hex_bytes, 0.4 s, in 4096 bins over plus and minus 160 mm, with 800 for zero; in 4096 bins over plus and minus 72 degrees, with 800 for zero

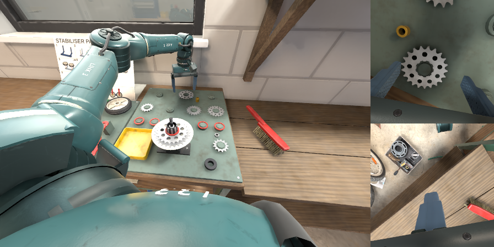R 405 196 49, 0 100 0, -84 0 55, 0. L -5 333 595, 0 100 -2, -97 -1 -23, 98. Base. Head 33 45. Camera 391, 0 71 71, 100 0 0

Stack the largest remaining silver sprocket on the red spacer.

800800800800800800FFF7A07E486C8008008001BA800800800800800
